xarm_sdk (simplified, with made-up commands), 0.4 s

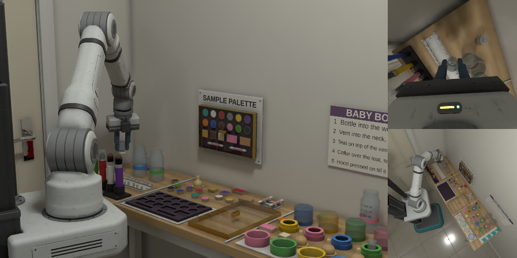R 408 516 113, 3 22 -98, 99 -12 0, 25. Base. Camera -371 -1378 613, 48 85 -21, 87 -50 0
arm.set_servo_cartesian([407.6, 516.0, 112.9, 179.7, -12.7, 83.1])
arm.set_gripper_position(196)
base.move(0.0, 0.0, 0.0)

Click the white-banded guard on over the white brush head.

arm.set_servo_cartesian([342.1, 418.0, 162.6, 180.0, -12.6, 96.6])
arm.set_gripper_position(144)
